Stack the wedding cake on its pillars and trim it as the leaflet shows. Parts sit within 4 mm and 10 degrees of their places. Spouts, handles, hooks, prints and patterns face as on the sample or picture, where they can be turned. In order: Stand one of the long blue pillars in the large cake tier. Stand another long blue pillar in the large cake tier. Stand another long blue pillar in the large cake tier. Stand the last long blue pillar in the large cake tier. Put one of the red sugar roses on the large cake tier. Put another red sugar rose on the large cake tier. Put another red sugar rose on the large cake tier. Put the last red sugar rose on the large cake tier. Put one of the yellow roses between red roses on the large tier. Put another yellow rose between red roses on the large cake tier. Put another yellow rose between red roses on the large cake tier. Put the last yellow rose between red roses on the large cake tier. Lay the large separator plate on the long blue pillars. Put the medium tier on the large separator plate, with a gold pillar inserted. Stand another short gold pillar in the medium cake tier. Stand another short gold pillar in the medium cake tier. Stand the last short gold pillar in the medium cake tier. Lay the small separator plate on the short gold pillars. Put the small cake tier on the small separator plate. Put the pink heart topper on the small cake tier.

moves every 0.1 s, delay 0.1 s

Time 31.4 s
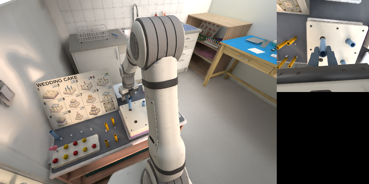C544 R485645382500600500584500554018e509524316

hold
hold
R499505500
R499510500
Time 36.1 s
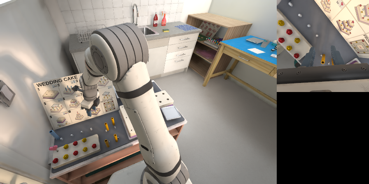C544 R424647358479598497516506599040e487528310

R451507481501485504500
R451508481501485504500
R451508480501485505500
R452508480501485505500
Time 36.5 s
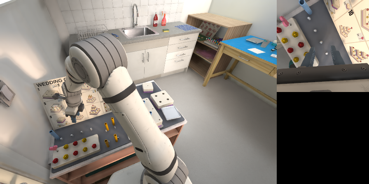C544 R405650350475597494495505600040e479532310

R452507480501485505500
R451507481501485504500
R454507482501486504500
R459507483501488504500
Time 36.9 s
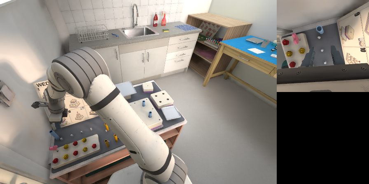C544 R384653341471595489472502596040e467539310

R470505487501491503500
R480503491500494502500
R490501496500497502500
hold
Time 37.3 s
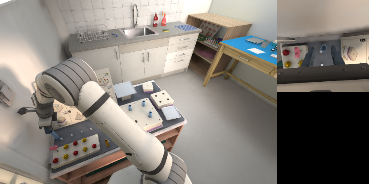C544 R372655336469594486460500592040e458546309

hold
hold
hold
R501507501
R501514501
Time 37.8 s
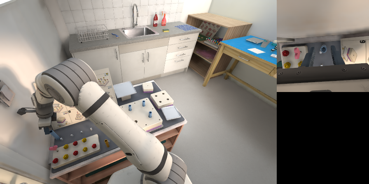C544 R372655336468594487460500592040e458546309

R501519501
R501519500
R501517500
R500514500
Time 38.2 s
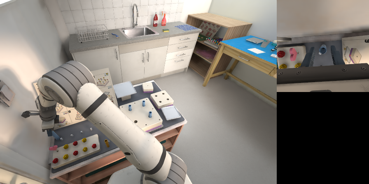C544 R373662336468594486461500592040e456549311

R500508500
hold
hold
R500499500500500500475
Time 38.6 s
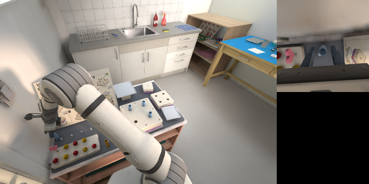C544 R373666336468594487461500592040e454551312

hold
hold
R500500500
hold
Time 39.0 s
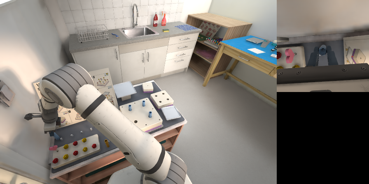C544 R373666337468594486461500592019e454551312

R500500500500500500494
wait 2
R500491500
R500481500
R503471500500501500500
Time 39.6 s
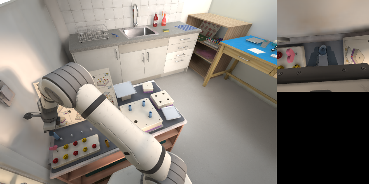C544 R373664337468594486461500592019e455550311

R509467501500502500500
R524469504500503500500
R539475506500504500500
R547482508500505500500
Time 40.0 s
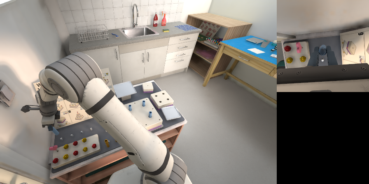C544 R380651338468594488464500593019e463542309

R550489509500504499500
R551494509500504499500
R552496509500504499500
R552496508500503500500
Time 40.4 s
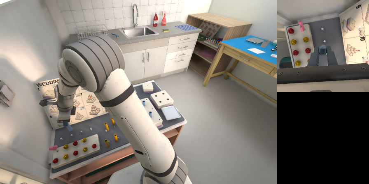C544 R402646342467594490470500595019e478531307

R551495508500503500500
R551495509500504499500
R551496509500504499500
R552496509500504499500
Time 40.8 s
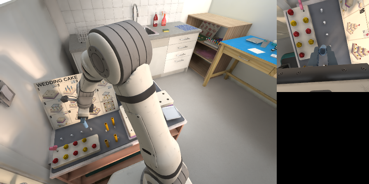C544 R424644345466594492476500597019e491524305

R552496509500504499500
R551495509500503500500
R551495509500503500500
R552496509500504499500
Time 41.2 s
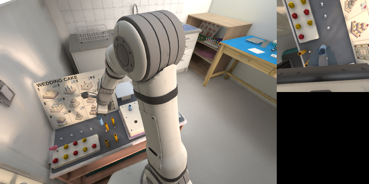C544 R447642349465594493481500598019e504520301

R552496509500504499500
R551496509500504499500
R551496509500504499500
R552496509500504499500
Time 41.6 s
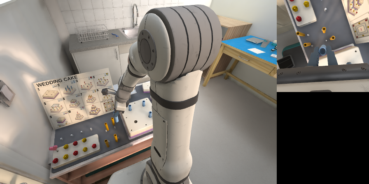C544 R469640353465594495487500599019e513518297

R551498509500504499500
R547504509500504499500
R540510508500503499500
R524515505500502499500
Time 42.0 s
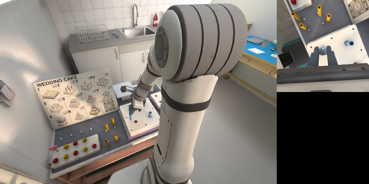C544 R490640357465594498493500600019e519517295

R509516503
R501511501
hold
hold
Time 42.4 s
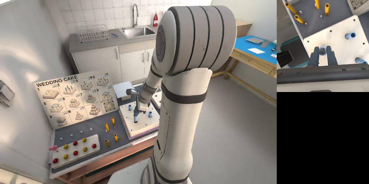C544 R495646357466594498494500600019e520518300

hold
R500505501
R500510500
R500511500
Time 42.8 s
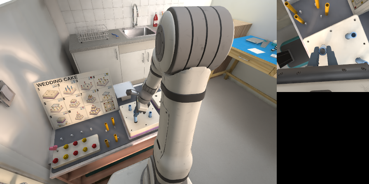C544 R495647358466594498494500600019e520518301

R500510500
R500512500
R500517500
R499523500
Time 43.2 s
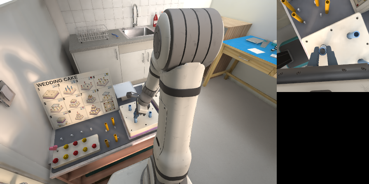C544 R495652358466594498494500600019e520519306

R499526501
R499525501
R499521500
R499514500
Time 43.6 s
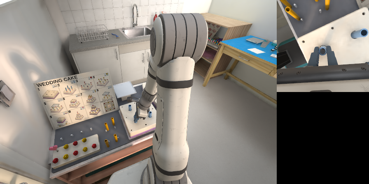C544 R495661358466594498494500600019e519523315

hold
hold
R499503501
R499501501500500500521
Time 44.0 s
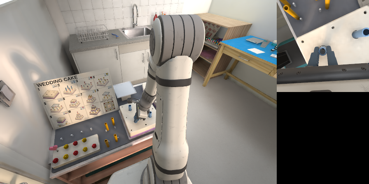C544 R495662358465594498494500600019e519524317

R499500500
hold
hold
hold
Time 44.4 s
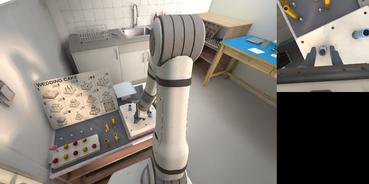C544 R495662358466594498494500600039e519523317

hold
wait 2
R500491500
R499482500
R494476499500500499500
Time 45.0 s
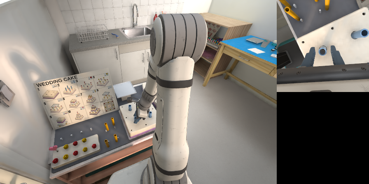C544 R494659357465594498494500600040e519523315

R485476499
R469486498500500498500
R456498496500500498500
R449505495500500498500
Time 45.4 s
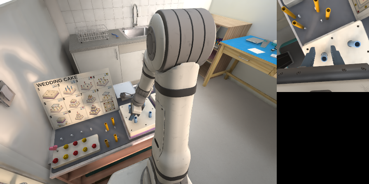C544 R485651357468595498494500600040e517520306

R449507495500500498500
R450508493
R450510491500500499500
R451510488500500498500
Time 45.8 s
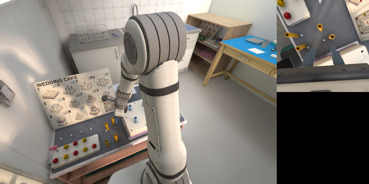C544 R463655354471596498494500600040e507521308

R451509485500500498500
R452509482500500499500
R453510480500500499500
R454510478500500498500
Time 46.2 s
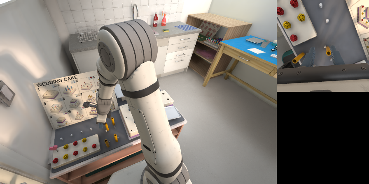C544 R442659347474597498494500600040e494525309

R455509476
R457509473500500499500
R459509472500500498500
R461508473
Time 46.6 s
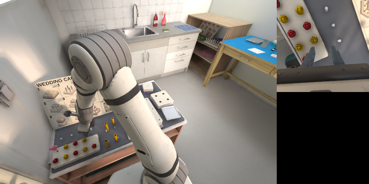C544 R420664334478597499495500600040e478530305

R465507475500500499500
R474505481500500499500
R482504488
R491502494
